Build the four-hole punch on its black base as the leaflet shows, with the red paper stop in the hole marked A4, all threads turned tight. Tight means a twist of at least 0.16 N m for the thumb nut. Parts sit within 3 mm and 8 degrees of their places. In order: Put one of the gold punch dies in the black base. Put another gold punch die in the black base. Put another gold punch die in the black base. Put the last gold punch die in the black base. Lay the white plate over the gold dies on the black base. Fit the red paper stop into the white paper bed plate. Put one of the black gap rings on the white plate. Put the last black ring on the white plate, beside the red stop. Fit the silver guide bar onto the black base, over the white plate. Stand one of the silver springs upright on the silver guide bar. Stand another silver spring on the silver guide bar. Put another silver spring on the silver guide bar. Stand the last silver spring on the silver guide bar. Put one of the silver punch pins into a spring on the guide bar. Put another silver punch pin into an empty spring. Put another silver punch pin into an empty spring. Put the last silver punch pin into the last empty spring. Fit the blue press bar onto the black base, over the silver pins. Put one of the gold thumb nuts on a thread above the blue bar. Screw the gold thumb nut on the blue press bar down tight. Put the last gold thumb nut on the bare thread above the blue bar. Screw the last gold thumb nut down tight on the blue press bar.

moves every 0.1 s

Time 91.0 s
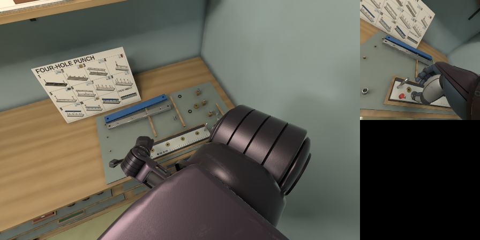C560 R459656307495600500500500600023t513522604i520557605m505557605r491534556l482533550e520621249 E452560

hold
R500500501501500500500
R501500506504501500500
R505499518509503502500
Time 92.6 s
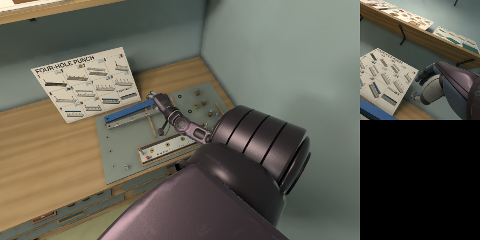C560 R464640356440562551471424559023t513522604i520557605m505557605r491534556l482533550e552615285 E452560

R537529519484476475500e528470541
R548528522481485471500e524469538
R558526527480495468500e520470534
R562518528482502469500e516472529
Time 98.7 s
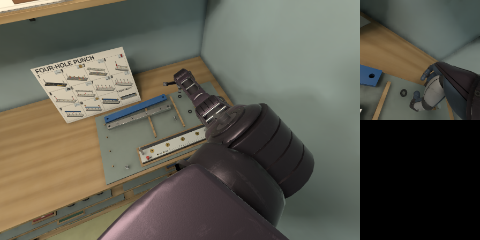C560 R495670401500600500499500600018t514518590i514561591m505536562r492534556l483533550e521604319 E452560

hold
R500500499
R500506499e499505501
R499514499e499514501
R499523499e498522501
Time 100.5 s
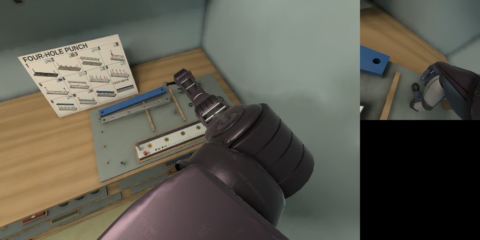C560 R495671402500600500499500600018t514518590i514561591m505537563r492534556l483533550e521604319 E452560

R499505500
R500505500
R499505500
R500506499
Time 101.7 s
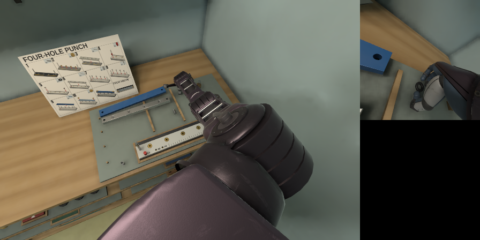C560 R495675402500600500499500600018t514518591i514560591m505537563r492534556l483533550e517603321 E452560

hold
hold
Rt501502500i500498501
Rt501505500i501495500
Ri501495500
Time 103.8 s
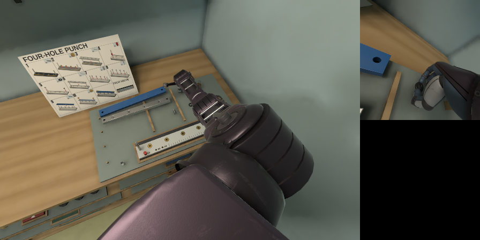C560 R495672402500600500499500600009t514523591i515553592m505537555r492533550l482534545e519604320 E452560

R500487498t501504498m500500499r500501499l500501499
R500488499
R499492499
hold
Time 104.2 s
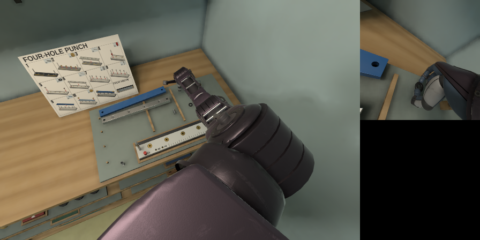C560 R495668402500600500499500600009t515523591i515553592m505537555r492534549l482535544e521604319 E452560

Rr500501499
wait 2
R503496493
R508492484500501500500
R516487472500502500500
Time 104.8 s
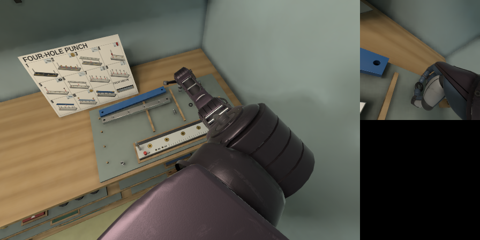C560 R496667399500600500500500600009t515523591i515553592m505537554r492535548l482535544e525606317 E452560

R522482461500503500500
R524479454500503499500
R525478452500503499500
R525478452500503500500
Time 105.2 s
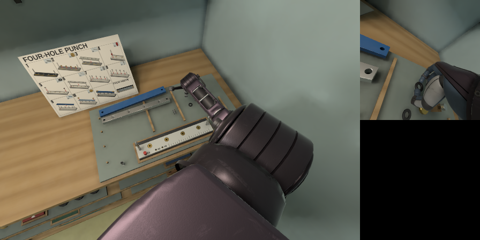C560 R505659384501600500504500600009t515523591i515553592m505537554r492535548l482535544e541612303 E452560

R525479453500503500500
R525479452499503500500
R525478453499503499500
R525478453499503499500
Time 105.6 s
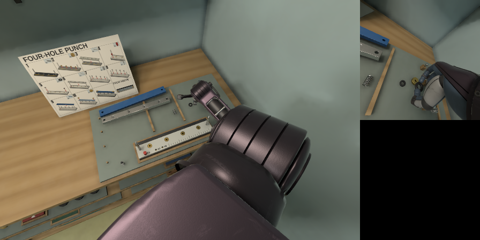C560 R515651366501600500507499600009t515523591i515553592m505537554r492535548l482535544e555612288 E452560

R525478453500503499500e530491462
R524481455500503500500e527489462
R523484458499503499500e523488462
R517492467499503499500e515491469
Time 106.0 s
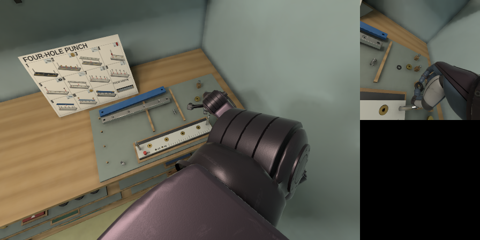C560 R525643349501600501511499599009t515523591i515553592m505537554r492535548l482535544e565608273 E452560

R510501479
R504507490
R501508497
hold
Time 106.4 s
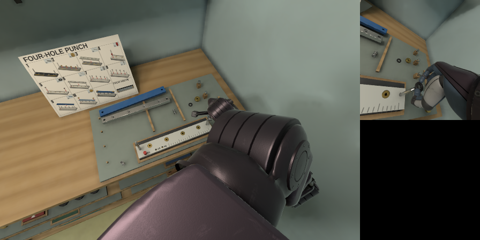C560 R528644343502600500513500599009t515523591i515553592m505537554r492535548l482535544e567607267 E452560

R499502500
hold
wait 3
R498500501
R497500501
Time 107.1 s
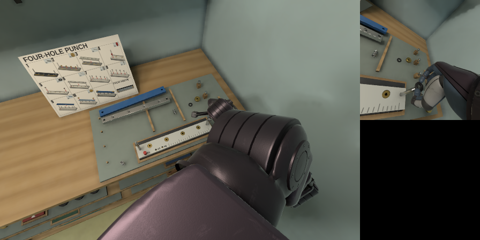C560 R528645343502600500513500599009t515523591i515553592m505537554r492535548l482535544e567607267 E452560

hold
hold
hold
R499503499
R500506499
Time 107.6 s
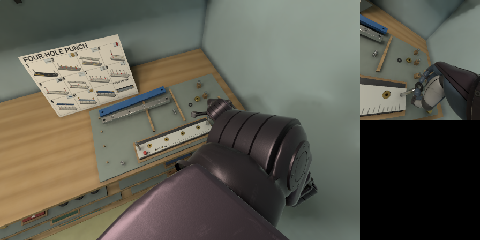C560 R528646343502600500513500599009t515523591i515553592m505537554r492535548l482535544e567608267 E452560

R500508499
R499507500500500501500
R499506500501500507500
R500504500501500513500
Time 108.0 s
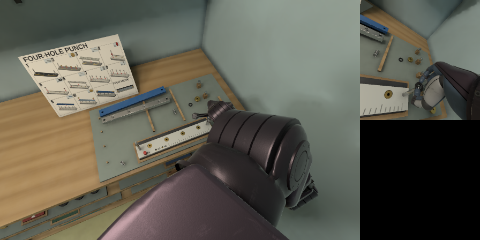C560 R528649343497600500513500599009t515523591i515553592m505537554r492535548l482535544e567608266 E452560

R501503499502500517500
R500503499503500518500
R500503499503500517500
R500503499503500517500
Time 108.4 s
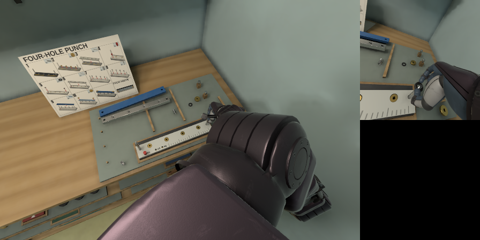C560 R527650343474596503513500599009t515523591i515553592m505537554r492535548l482535544e569605260 E452560

R500503500502500517500t500503499i501495497
R500504500502500517500t500501499i501496497l500500501
R500505500502500511500i500497498m500500501r500500501
R500507500m500500502r500500502l500499502
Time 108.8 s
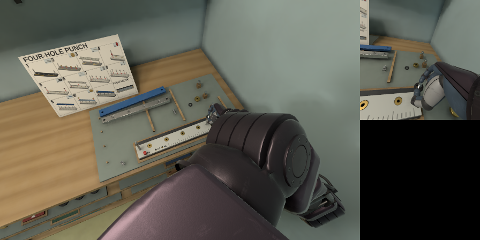C560 R527651343456590506513500599009t515523591i515553591m505537555r492535549l482535544e572601258 E452560

R498510500
R498514500
R498519500
R499523500
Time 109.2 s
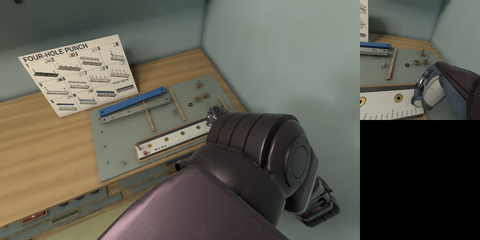C560 R527657343456590506513500599009t515523591i515553591m505537556r492535550l482534546e571603258 E452560

R499524500
R499523500
R498518500
R498513500
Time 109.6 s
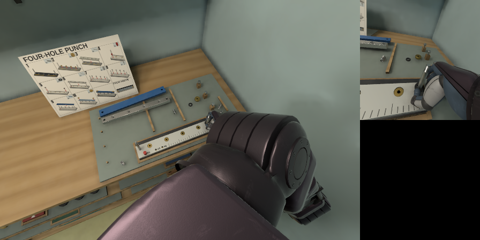C560 R527665343456590506512500599009t515523591i515553591m505537556r492535550l482534546e568605259 E452560

R499509499
R499507500
R499504500
hold
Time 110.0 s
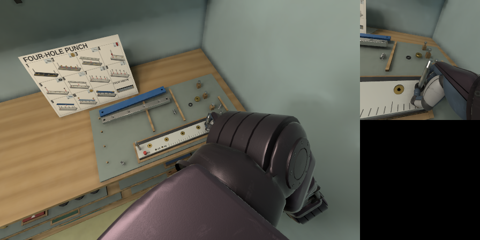C560 R527668344456590506513500599009t515523591i515553591m505537556r492535550l482534546e568606259 E452560

hold
R499500500t499501500i500498500
R499499500t499500500i500499500
Rt500498500i500502500
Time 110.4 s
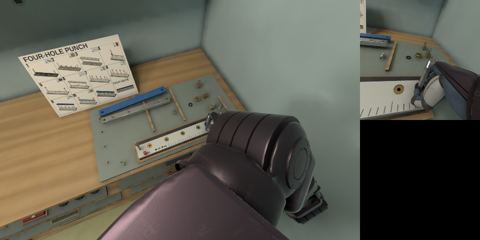C560 R527667343456590506513500599009t515523591i515553592m505537556r492535550l482534546e568606259 E452560

R500497500t500495500i500505500
R504488499500499499500t499494501i499508500m500500502r500500501l500500501
R509478500499497497500t499497500m500500504r500499502l500499502
R514468506499493493500m500500504r500499504l501499502
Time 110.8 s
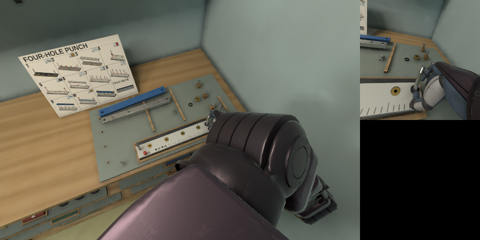C560 R530662344458591504510500599018t514518591i514560591m505537559r492534552l482533547e571603259 E452560

R516466516499489490500m500500503r500499504l501499502
R509480532500486488500m500500502
R498498545500485487500m500500502l500500501
R484513549501485487500l500500501
